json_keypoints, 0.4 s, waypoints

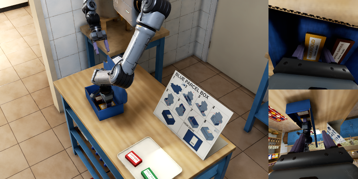R 146 -191 263, 3 71 -71, -100 1 -3, 60. L 227 34 18, 0 0 -100, 0 -100 0, 54. Base. Camera 659 1280 1282, -34 -68 -65, -89 45 0
{"right": {"points": [143.0, -275.9, 348.0, 186.0, -191.4, 264.4, 106.5, -190.9, 261.8]}, "left": {"points": [226.5, 33.5, 138.1, 226.9, -3.4, 18.0, 226.7, 70.8, 18.2]}, "base": [0.0, 0.0, 0.000]}

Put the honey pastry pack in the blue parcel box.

{"right": {"points": [142.9, -276.0, 348.3, 185.9, -191.5, 264.6, 106.5, -191.0, 262.0]}, "left": {"points": [226.2, 33.6, 135.3, 226.7, -10.3, 15.3, 226.4, 77.9, 15.4]}, "base": [-0.1, 0.0, 0.000]}
